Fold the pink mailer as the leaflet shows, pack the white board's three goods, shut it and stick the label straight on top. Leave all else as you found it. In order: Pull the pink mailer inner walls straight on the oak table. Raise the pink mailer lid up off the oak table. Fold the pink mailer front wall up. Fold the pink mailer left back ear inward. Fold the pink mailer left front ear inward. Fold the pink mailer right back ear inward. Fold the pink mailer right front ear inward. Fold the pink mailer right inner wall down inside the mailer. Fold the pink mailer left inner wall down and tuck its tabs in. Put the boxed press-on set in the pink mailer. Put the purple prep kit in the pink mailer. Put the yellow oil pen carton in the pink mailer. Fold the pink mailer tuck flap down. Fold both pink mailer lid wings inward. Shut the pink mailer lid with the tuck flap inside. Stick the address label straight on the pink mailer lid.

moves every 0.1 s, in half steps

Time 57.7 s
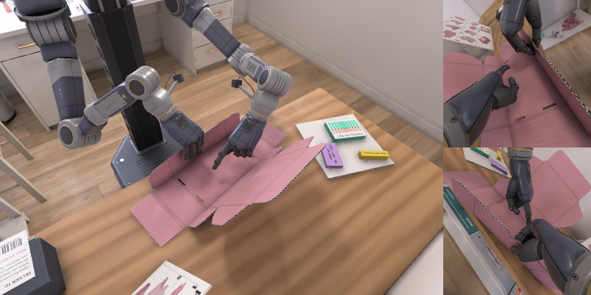C551 R482652375504600497585495448000t518541624i522554625m501550625r487548621l472550609e396650388 L516657375502600502565497576000t530417588i527357597m505460564r490462558l478462555e523632462

R477500532504520505500t498532482i498484492 L478492511500506500500
R487500516512514511500t497533482i496486494r501495498 L485494507
R500500497521504519500 L493498504500502500500
R508504491521500516500t498532482i499483492m504489494e525470477
R506510495513500510500
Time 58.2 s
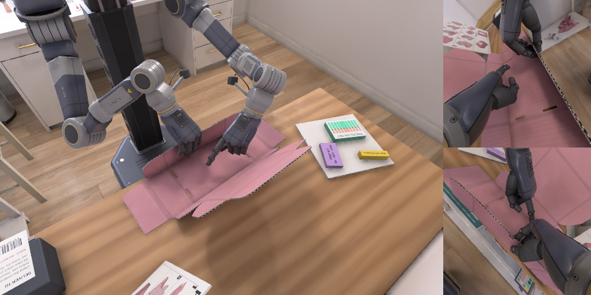C551 R480653378493599510579511440000t518541624i523555625m503550625r487547621l472550609e401646386 L513656376502600502567497574000t530417588i527357597m505460564r490462558l478462555e523633463

R500508497507500505500t497532482r501498499
Ri496485493m498488494
R498508504 L500498503
R498508504
L500498503
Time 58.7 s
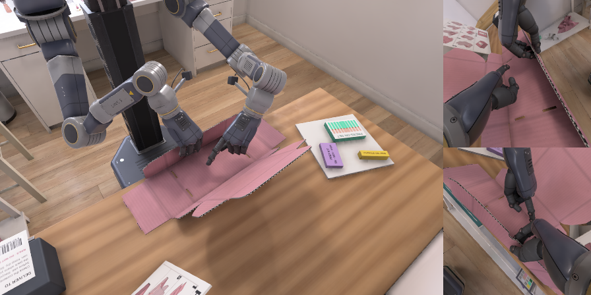C551 R480653377491599512579514440000t519541624i523554625m508551626r488546621l472550609e401645385 L513656376502600502567497574000t530417588i527357597m505460564r490462558l478462555e523633463

L520490527500492500500e512502524
Rt495533482m497487493r500497498 L547480562502480499500e521510553
L560476580503474500500e520516564
L561476582503474500500e514514564
L564480577503474500500e512508558
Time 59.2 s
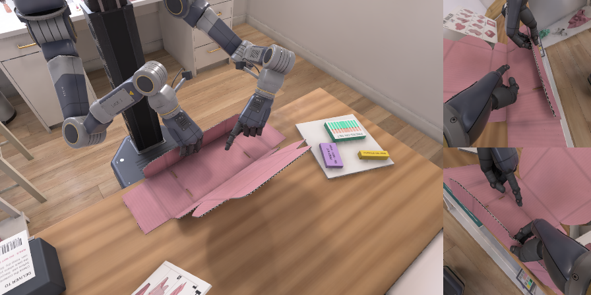C551 R480653377491599512579514440000t518541624i522554625m507551626r487546621l472550609e401645385 L526651392502600503553496585000t530417588i527357597m505460564r490462558l478462555e527636476

L569484570504476499500e511502551
L580496558506478498500e514494538
L590506542507480496500
L595512535509482498500
Rt495532482m498487492 L595514529509482498500
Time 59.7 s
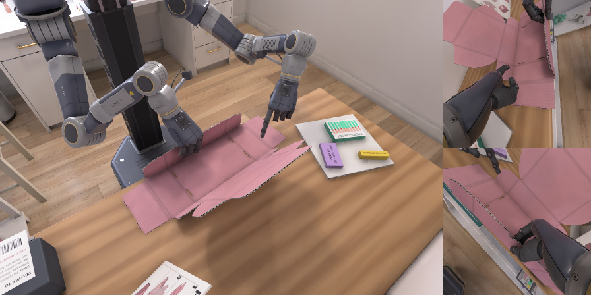C551 R480653377492599512579514440000t518541624i522554625m507551625r487546620l472550609e401645385 L549651407502600509534491593000t530417588i527357597m505460564r490462558l478462555e530634486

L580514493506488498500
L560516447502494499500
L523520431500500497500
L484522440500504497500
L462510474
